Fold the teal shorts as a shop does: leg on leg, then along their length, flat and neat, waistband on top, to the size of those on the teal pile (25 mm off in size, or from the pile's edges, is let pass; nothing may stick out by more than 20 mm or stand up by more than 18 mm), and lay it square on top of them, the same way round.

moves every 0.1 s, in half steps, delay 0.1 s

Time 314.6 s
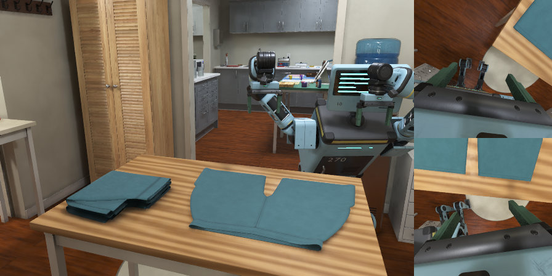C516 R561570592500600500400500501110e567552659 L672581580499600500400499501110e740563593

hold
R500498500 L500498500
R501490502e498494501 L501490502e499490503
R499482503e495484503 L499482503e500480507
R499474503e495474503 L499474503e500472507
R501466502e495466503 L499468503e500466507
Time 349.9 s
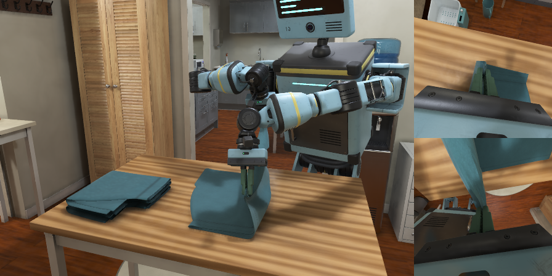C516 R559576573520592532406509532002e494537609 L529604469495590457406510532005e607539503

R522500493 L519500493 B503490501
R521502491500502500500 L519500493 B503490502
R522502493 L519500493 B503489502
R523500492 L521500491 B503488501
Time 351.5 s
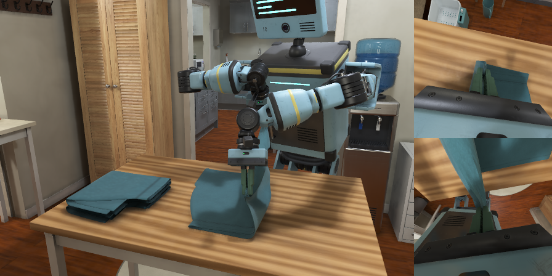C516 R560577573520592533406509533002e483535595 L528604469495590457406510533005e606533495

R531500489 L530498490 B505483502
R530500488500502500500 L528500489 B505483502
R528500489 L526502488 B505484502
R531498489 L527500490500502500500 B505484502
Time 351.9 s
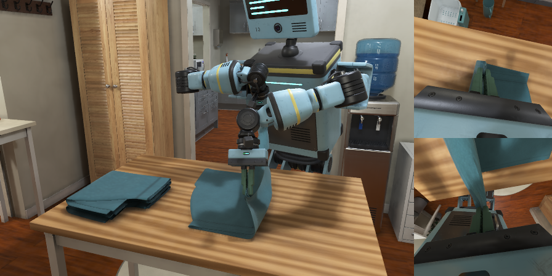C516 R560577573520592533406509533002e481535591 L528604469495590457406510532005e606532495

R533498488 L530498488 B504484502
R530500488 L528500489 B504484502
R530500490499502498500 L527500490 B505484502
R528500489 L527500490 B505484502
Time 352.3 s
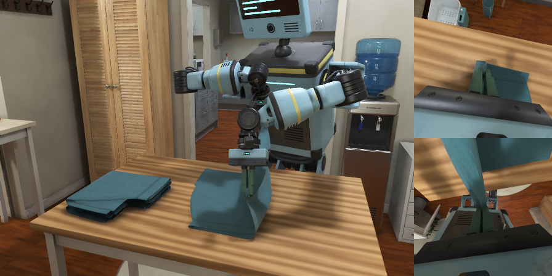C516 R560577573520592533406509532002e479535588 L529604469495590457406510532005e606531495

R528500489 L527502490500502500500 B504484502
R531500489 L527502490e522490493 B504484502
R530498490 L525498491 B504484502
R527498490500502500500 L523498492 B504485502
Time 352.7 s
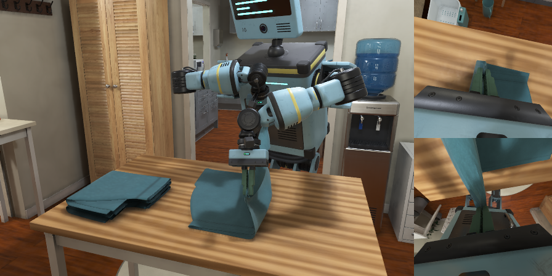C516 R560577573520592532406509532002e478534585 L529604469494590457406510533005e606529496

R526500488 L524500489 B504486502
R527500490 L524502489 B504486502
R526500493 L524500489 B504487502
R523500492 L522500493500502500500 B504487501
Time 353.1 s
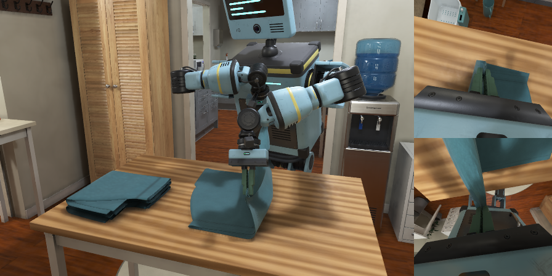C516 R560576573520592532406509532002e477534583 L529604469495590457406510532005e605529497

R523500492 L519500493 B504487501
R521500491 L519500493 B503488501
R521500491 L519500493 B503489502
R522500493500502500500 L519500493 B503490502
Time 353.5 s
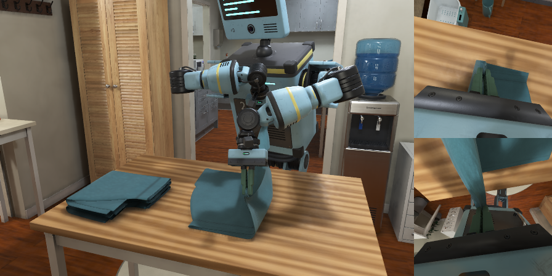C516 R560577573520592532406509532002e476534582 L528604469494590457406510533005e605528498

R520500494 L517500494 B503490501
R517500494 L517500494 B503490501
R516498495 L513500494499502498500 B503491501
R514498496 L513500494 B502492501
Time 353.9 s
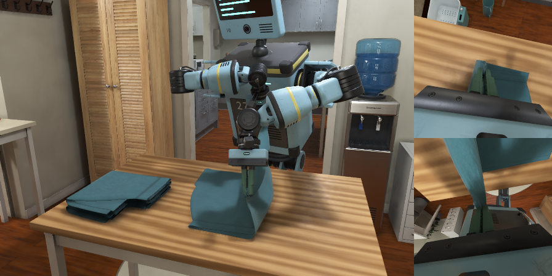C516 R560577573520592532406509532002e476534581 L529604469494590457406510532005e605528500

R513500494 L513500494 B502493501
R513500494 L511500495 B502494501
R511500495 L509500496500500500500 B501495501
R508500497 L508500497 B501495500
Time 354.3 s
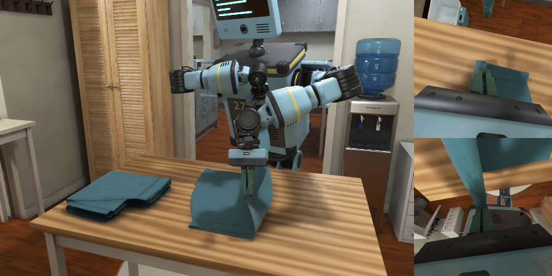C516 R560577573520593532406509532002e476533580 L529604469495590457406510533005e604528501

R509500499e504492500 L506498498 B501496500
R506500498 L503498498 B501497500
L505500497 B501498501
R503500498
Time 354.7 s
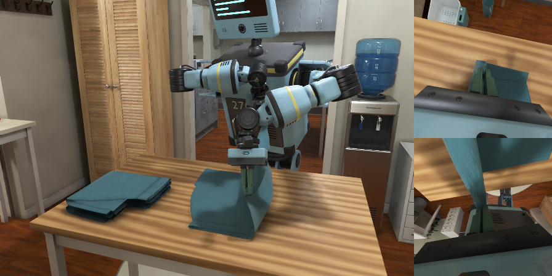C516 R560577573520593532406509532002e476532581 L528604469495590457406510533005e604528501

B500499500
hold
hold
hold
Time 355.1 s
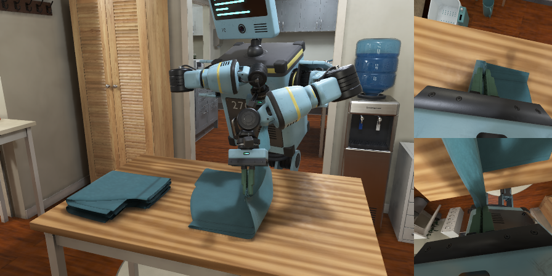C516 R560577573520593532406509532002e476532581 L528604469495590457406510532005e604528501

hold
hold
hold
hold
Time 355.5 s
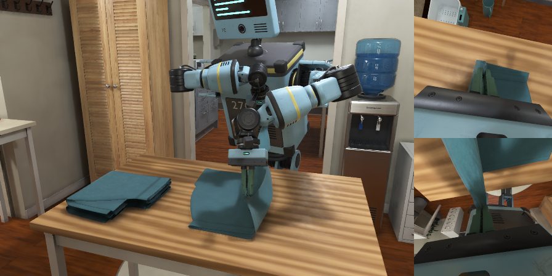C516 R560577573520593532406509532002e476532581 L528604469495590457406510532005e604528501

hold
hold
hold
hold
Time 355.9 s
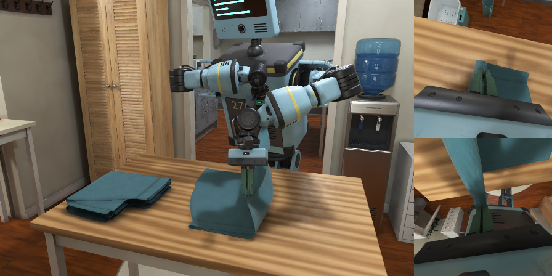C516 R560577573520593532406509532002e476532581 L528604469495590457406510532005e604528501

hold
R498500501
R492504503498500497500 L496500500499500498500
R486508504497502495500 L492502503498500497500
R481514507497502492500 L488506503497500495500
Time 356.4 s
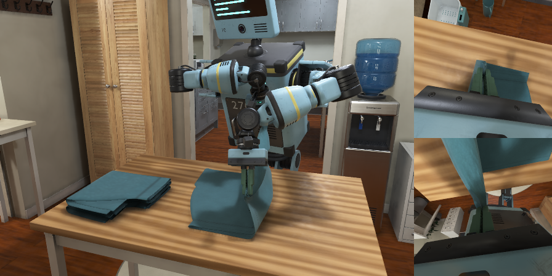C516 R559577573521593532406510532002e474533581 L528604469495590457406510532005e604528501

R478518510497500492500 L488508503498500494500
R473520510497500492500 L488510503498500494500
R473520510496500491500 L486510504497500495500
R473524510495500492500 L484512505496502493500
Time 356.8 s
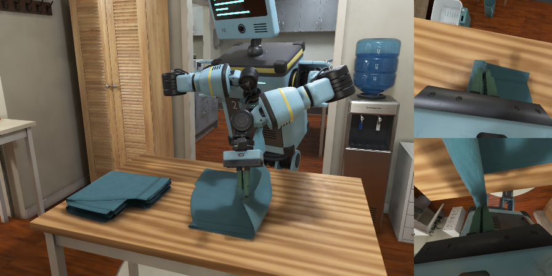C516 R554581575526592529407516532002e467537585 L526605470499590456406514532005e599528502

R472524508491502494500 L484512505495500492500
R472524511490502492500 L484512505496500491500
R472526511489502490500 L484512505496500491500
R469528511489502490500 L484514505496500491500
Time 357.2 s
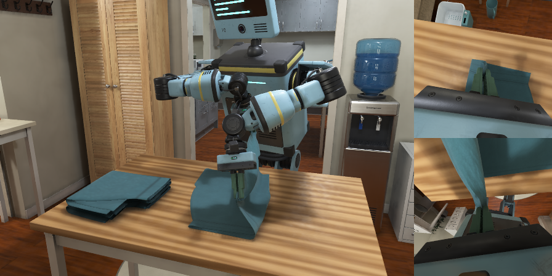C516 R548586577532592523408524532002e458541591 L522608471503588453408521532005e592530503

R469528511490502492500 L484514505495500492500
R472528511489502490500 L484514505495502492500
R472528511489502490500 L483514504496502491500
R470528512489504490500 L483514504496500491500
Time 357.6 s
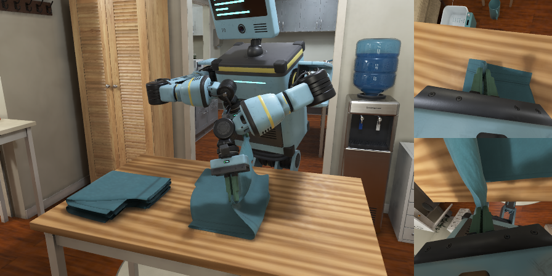C516 R542592579539591515411533531002e448547600 L519611473509586450409528532005e585532505

R469528511489504490500 L483514506496500491500
R470530510489504490500 L484516505496500491500
R472530511489504490500e466522558 L483514504496500491500
R472530511489504490500e468520561 L484516505495500492500
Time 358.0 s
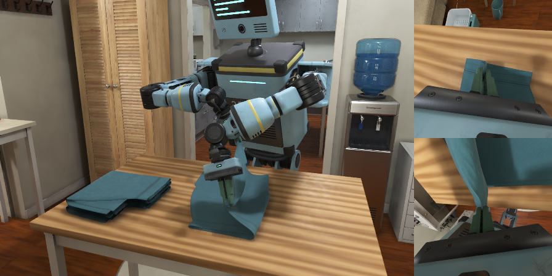C516 R535598581546589506415542530002e440554611 L515615474515584448411535531005e577535507

R472530511489504490500e472522563 L484516505495500492500
R472532511489504490500 L485514503496502491500
R473532510489504490500 L486514504496502491500
R475530509491504489500 L486514504495500492500
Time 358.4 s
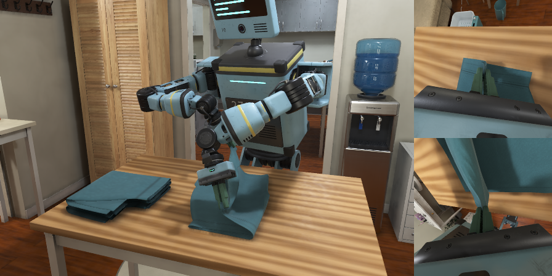C516 R529605584553585497419551528002e433558625 L511618475520582446414541530005e570539511

R473530510492504491500 L486514504495500492500
R473530510490504492500 L486516504496500491500
R477528508490504492500 L486516504497500492500
R477528508492504491500 L486514504497502492500
